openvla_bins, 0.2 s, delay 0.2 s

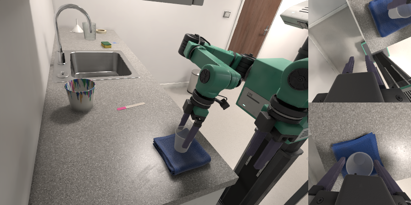R 101 113 627, -29 81 51, -3 -54 84, 80. L 258 141 460, -12 83 54, -3 -55 83, 30. Camera 507, 12 -83 -54

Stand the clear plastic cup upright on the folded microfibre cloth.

130 123 125 128 128 128 255 128 128 128 128 128 128 97
